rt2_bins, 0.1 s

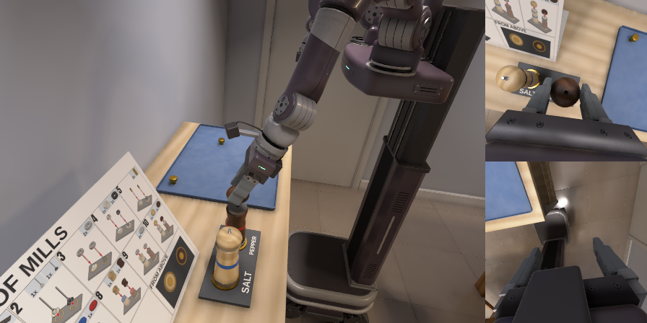R 265 -211 1064, 0 0 -100, 0 -100 0, 94. L 415 558 1018, 44 4 -90, 8 -100 0, 51. Base. Camera 347 1103 1431, 9 -85 -52, -98 -16 8

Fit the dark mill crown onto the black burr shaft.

0 128 128 128 128 128 128 0 128 128 126 128 128 128 143 128 128 128
